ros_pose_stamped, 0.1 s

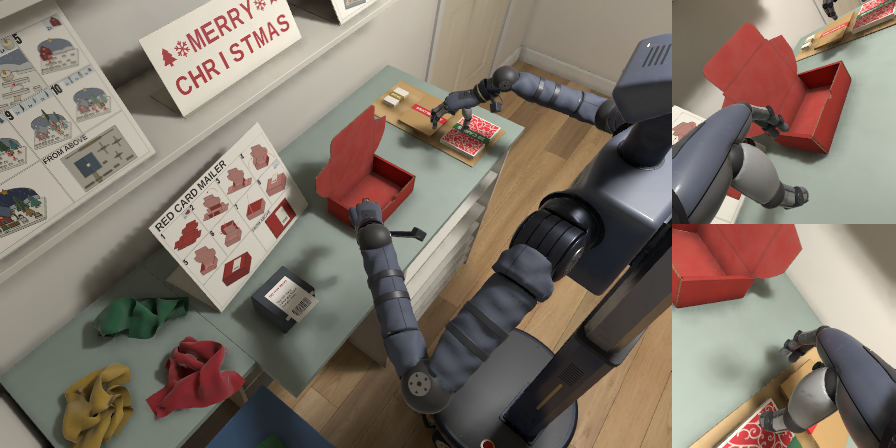R 580 -226 976, 9 6 -99, 80 59 10, 73, tips 15 3 124, 24 90 125, 6 91 125, -10 40 66, -22 39 59. L 454 260 1012, 20 -17 -96, -74 62 -26, 72, tips 15 -4 125, 24 -91 125, 7 -91 125, -10 -40 66, -21 -39 60. Base. Camera -45 852 2033, 44 -42 -79, -69 -73 0
right_pose: {position: {x: 0.5797, y: -0.2261, z: 0.9759}, orientation: {x: 0.452, y: 0.890, z: 0.046, w: 0.025}}
right_gripper: {position: 0.0726}
right_thumb: {thumb_x: 0.0151, thumb_y: 0.0031, thumb_z: 0.1244}
right_index: {index_x: 0.0237, index_y: 0.0904, index_z: 0.1255}
right_middle: {middle_x: 0.0064, middle_y: 0.0908, middle_z: 0.1251}
right_ring: {ring_x: -0.0101, ring_y: 0.0404, ring_z: 0.0661}
right_little: {little_x: -0.0217, little_y: 0.0388, little_z: 0.0592}
left_pose: {position: {x: 0.4543, y: 0.2604, z: 1.0121}, orientation: {x: -0.421, y: 0.897, z: -0.120, w: 0.057}}
left_gripper: {position: 0.0723}
left_thumb: {thumb_x: 0.0148, thumb_y: -0.0036, thumb_z: 0.1247}
left_index: {index_x: 0.0241, index_y: -0.0908, index_z: 0.1250}
left_middle: {middle_x: 0.0068, middle_y: -0.0911, middle_z: 0.1247}
left_ring: {ring_x: -0.0097, ring_y: -0.0400, ring_z: 0.0659}
left_little: {little_x: -0.0214, little_y: -0.0390, little_z: 0.0596}
base: {forward: 0.0000, left: 0.0000, turn_left: 0.000}

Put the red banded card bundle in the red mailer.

right_pose: {position: {x: 0.5731, y: -0.2583, z: 0.9738}, orientation: {x: 0.517, y: 0.854, z: 0.048, w: 0.029}}
right_gripper: {position: 0.0724}
right_thumb: {thumb_x: 0.0155, thumb_y: 0.0026, thumb_z: 0.1243}
right_index: {index_x: 0.0238, index_y: 0.0902, index_z: 0.1255}
right_middle: {middle_x: 0.0064, middle_y: 0.0909, middle_z: 0.1251}
right_ring: {ring_x: -0.0102, ring_y: 0.0404, ring_z: 0.0659}
right_little: {little_x: -0.0209, little_y: 0.0395, little_z: 0.0594}
left_pose: {position: {x: 0.4541, y: 0.2606, z: 1.0120}, orientation: {x: -0.421, y: 0.897, z: -0.120, w: 0.057}}
left_gripper: {position: 0.0727}
left_thumb: {thumb_x: 0.0148, thumb_y: -0.0033, thumb_z: 0.1246}
left_index: {index_x: 0.0245, index_y: -0.0906, index_z: 0.1249}
left_middle: {middle_x: 0.0068, middle_y: -0.0912, middle_z: 0.1247}
left_ring: {ring_x: -0.0098, ring_y: -0.0400, ring_z: 0.0656}
left_little: {little_x: -0.0212, little_y: -0.0390, little_z: 0.0596}
base: {forward: 0.0000, left: -0.0001, turn_left: 0.000}
